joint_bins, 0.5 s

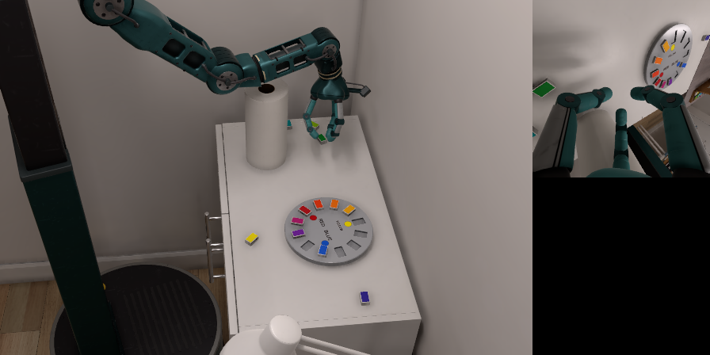R joints 0 38 62 -1 -85 139, 572 -69 109, -27 -43 -86, -73 -49 47, 32, tips 0 -24 152, 21 12 152, -21 12 152. Torso joints 741. Base. Camera -79 -1288 1255, 27 67 -69, 93 -37 0

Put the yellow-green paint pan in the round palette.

76 124 106 97 188 162 55 128 128 128 128 128 128 128 128 128 128 128 128 128
